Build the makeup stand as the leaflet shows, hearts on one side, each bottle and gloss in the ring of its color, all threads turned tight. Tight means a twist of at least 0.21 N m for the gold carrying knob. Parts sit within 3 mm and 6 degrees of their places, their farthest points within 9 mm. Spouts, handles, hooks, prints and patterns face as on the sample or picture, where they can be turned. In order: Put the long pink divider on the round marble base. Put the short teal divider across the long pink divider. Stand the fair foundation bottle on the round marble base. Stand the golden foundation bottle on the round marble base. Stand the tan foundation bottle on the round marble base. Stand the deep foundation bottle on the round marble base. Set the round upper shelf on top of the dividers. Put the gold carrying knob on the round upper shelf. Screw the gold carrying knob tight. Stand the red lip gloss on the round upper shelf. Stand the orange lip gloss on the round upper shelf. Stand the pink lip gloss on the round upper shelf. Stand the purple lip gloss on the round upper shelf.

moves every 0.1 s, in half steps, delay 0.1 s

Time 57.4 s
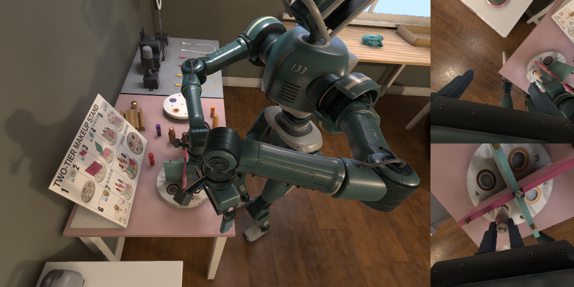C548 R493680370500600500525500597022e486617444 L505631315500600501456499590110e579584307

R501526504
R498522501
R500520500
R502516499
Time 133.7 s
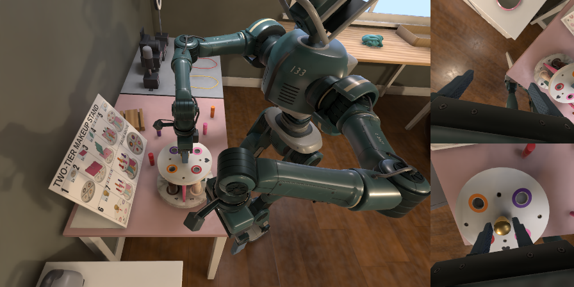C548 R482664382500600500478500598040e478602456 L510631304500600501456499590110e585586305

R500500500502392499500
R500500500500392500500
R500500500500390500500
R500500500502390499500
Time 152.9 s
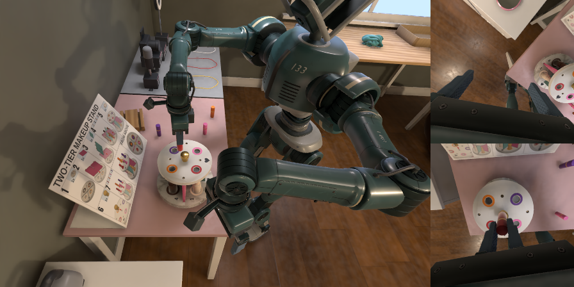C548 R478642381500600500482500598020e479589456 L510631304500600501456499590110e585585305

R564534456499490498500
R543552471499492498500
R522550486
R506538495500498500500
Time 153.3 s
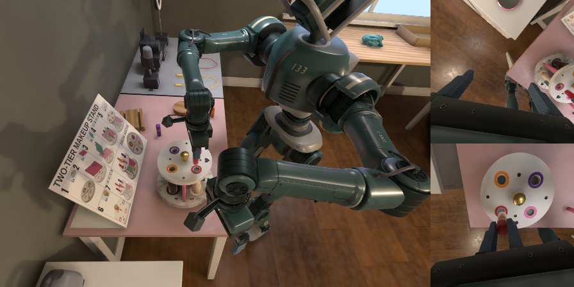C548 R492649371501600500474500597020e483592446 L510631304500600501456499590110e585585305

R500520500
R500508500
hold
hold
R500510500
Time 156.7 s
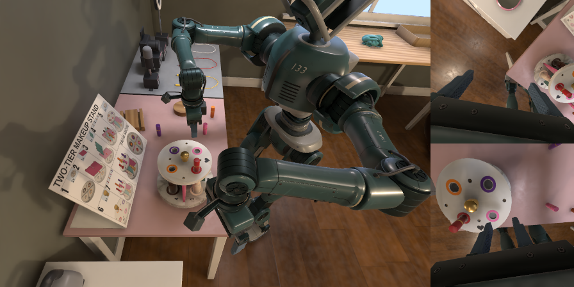C548 R488650402506600500486501599040e474594473 L510631304500600501456499590110e585585305

R492532605501514492500
R498532603501516492500
R505532603503516490500
R514530601501516492500
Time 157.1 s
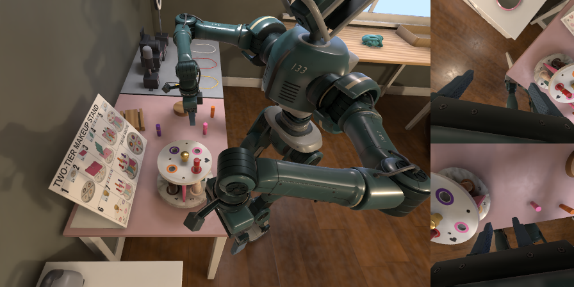C548 R487657425511599499497501600040e475598497 L510631304500600501456499590110e585585305

R521530601501516492500
R528530601501514492500
R535530596501514492500
R541530594500514493500
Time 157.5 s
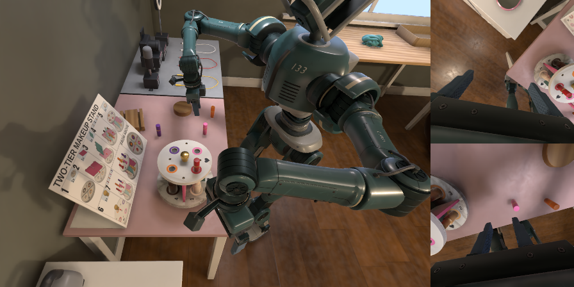C548 R491663444517599498507501600040e483601519 L510631304500600501456499590110e585585305

R546530595500514493500
R545528593500512493500
R545530593500512493500
R544534592498512494500
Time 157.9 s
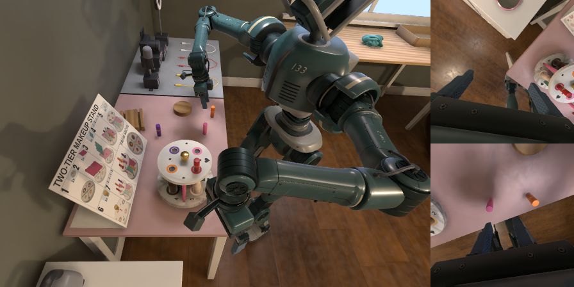C548 R501670466522597495518501598040e498603539 L510631304500600501456499590110e585585305

R543536587499510496500
R537542579499506496500
R529544561500504497500
R516540533
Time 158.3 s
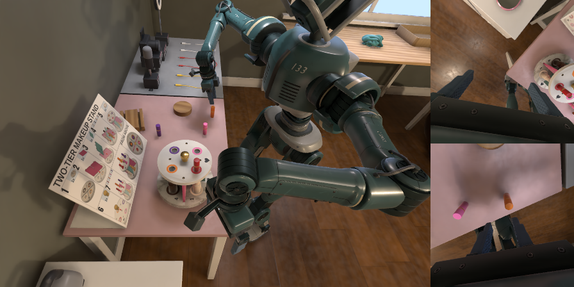C548 R509678484525597493525501597040e518600553 L510631304500600501456499590110e585585305

R505530511502502499500
R501516502
hold
hold
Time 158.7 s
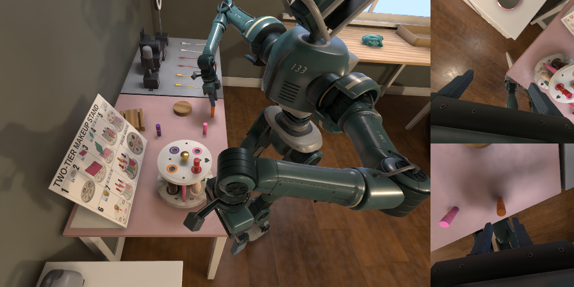C548 R511684486525597493526500597040e521599554 L510631304500600501456499590110e585585305

R495516504
R491534504
R492544503
R498546501
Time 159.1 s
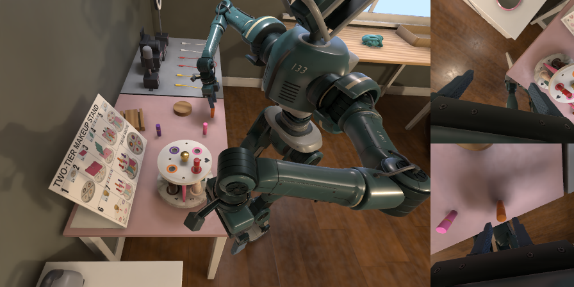C548 R510687487525597493526500597040e519600553 L510631304500600501456499590110e585585305

R500540500
R500532500
R500518500
hold
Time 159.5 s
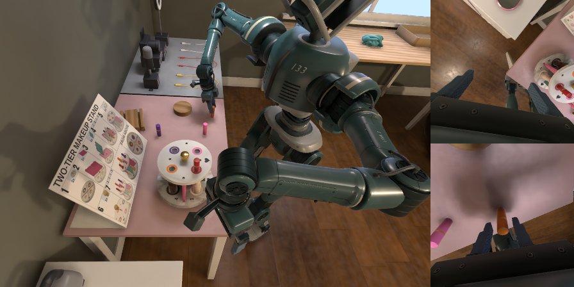C548 R509696487525597493526500597040e514602551 L510631304500600501456499590110e585585305

hold
R500498500500500500474
hold
R500500500
hold
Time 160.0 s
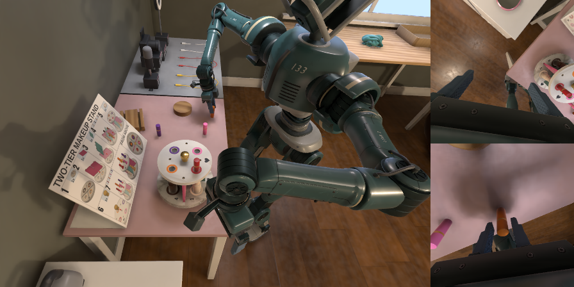C548 R509696487525597493526500597030e514602550 L510631304500600501456499590110e585585305

hold
hold
hold
R500500500500500500493
R500500500500500500504
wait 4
R500482500
R499460496
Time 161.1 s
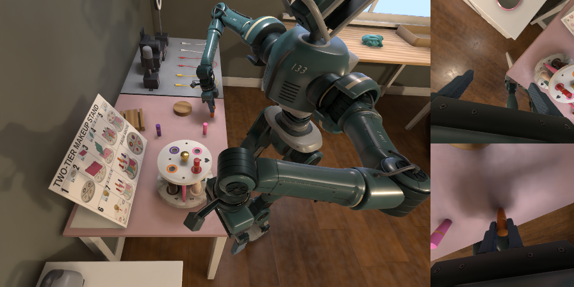C548 R509696487525597493526500597020e514602550 L510631304500600501456499590110e585585305

R491436477
R484424457
R477426438
R474436423
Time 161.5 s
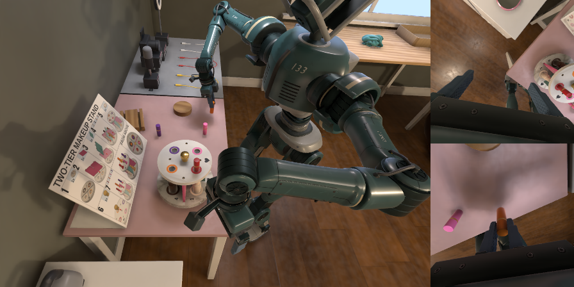C548 R508684482525597493526500597020e515601551 L510631304500600501456499590110e585585305

R471446412e417506446
R469454409
R467458406
R471462405
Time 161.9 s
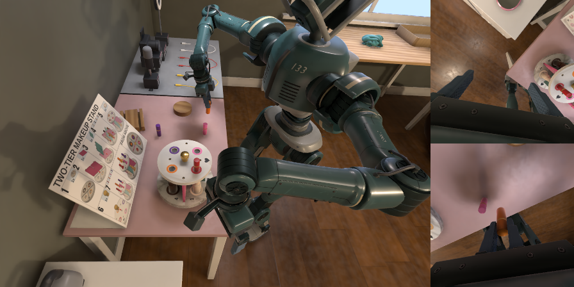C548 R502672465525597493526500597020e500602540 L510631304500600501456499590110e585584305

R468460405
R468460405
R468458405
R469460406e453478411
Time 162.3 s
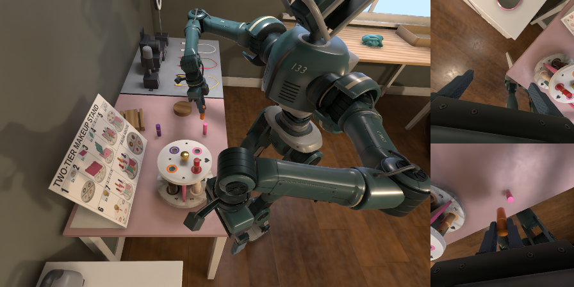C548 R496663444526596493525500597020e485601522 L510631304500600501456499590110e585585305

R468460407e463478411
R468460407
R471460408
R469460406500500503500
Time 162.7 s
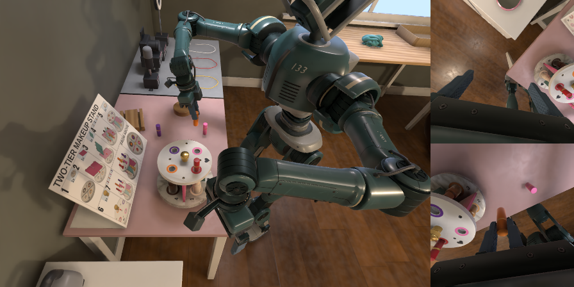C548 R489654424526596493525500597020e476598502 L510631304500600501456499590110e585584305

R468460407
R469458406
R469460406
R468460405
